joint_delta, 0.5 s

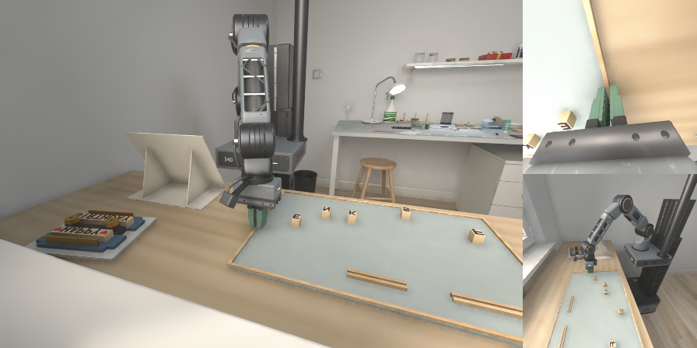R joints -22 48 93 0 40 25, 520 189 21, 0 0 -100, -5 -100 0, 6. Torso joints 458. Base. Camera 996 361 312, -89 -31 -33, -32 95 -1

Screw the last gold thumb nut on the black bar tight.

R497502496501501500510 B500500500
